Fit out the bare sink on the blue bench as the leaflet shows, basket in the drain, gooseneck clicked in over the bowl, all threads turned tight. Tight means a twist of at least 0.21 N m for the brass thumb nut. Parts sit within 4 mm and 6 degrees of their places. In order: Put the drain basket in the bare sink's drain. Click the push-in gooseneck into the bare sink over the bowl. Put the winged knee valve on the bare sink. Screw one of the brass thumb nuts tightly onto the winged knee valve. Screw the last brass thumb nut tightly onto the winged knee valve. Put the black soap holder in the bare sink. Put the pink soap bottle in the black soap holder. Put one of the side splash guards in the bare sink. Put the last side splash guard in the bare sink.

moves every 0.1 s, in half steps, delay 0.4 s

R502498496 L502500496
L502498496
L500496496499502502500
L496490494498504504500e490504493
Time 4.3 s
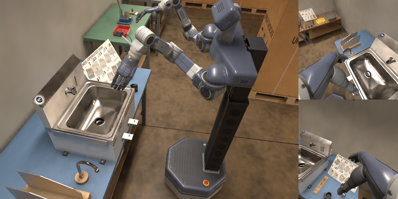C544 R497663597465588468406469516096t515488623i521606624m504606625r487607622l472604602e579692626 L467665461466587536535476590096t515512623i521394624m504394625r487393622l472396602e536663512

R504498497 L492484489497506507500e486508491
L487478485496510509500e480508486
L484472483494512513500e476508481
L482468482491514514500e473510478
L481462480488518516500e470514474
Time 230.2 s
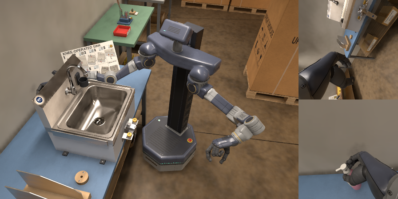C544 R316766533468550419407500536020t515529624i524562625m506567625r490540566l478539559e434755571 L583733391479582446597510478037t515479624i524427625m506427625r490459566l478461560e632739468

Rt505519494i499493498m499486495r500500497l500500498
hold
R502502501t506519493i499494498r500501497l500500498
R502486501m499486494r500501497l500501498
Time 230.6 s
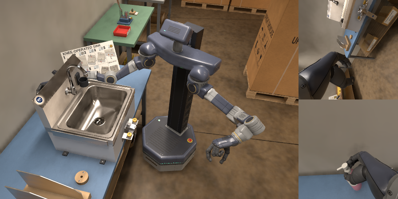C544 R316766533468550419407499537014t513534624i523558624m506567625r490540562l479540555e434755571 L583733391479582446597510478037t515479624i524427625m506427625r490459566l478461560e632739468

R502466501
R505442504
R511432510t503519493m500488495r499501499l500501499
R532432520
R554434531
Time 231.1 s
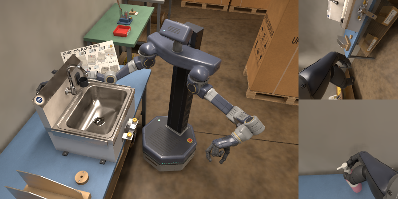C544 R316764533469550419407500536014t515533624i523559625m506566625r490541558l479540552e434754571 L583733391479582446597510478037t515479624i524427625m506427625r490459566l478461560e632739468

R567442537r500502499
R574446540
R577452542
R577454542
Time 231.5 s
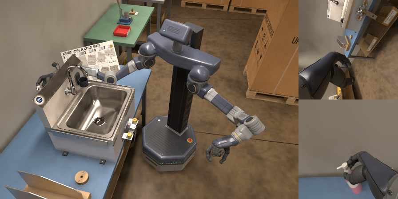C544 R321750536468550420407500537014t516533624i523559624m506565625r490542556l478542551e434754571 L583733391479582446597510478037t515479624i524427625m506427625r490459566l478461560e632739468

R579454543
R578456545
R577456547
R577458547
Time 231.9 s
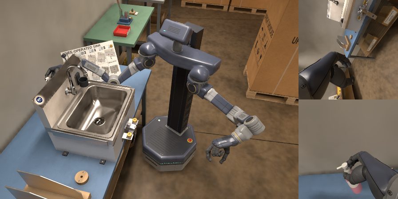C544 R338739545468550420407500537014t515533624i523559624m506565625r490543556l478542551e439763571 L583733391479582446597510478037t515479624i524427625m506427625r490459566l478461560e632739468

R570462543
R560468536
R546474529t502519493i499494498
R532480520
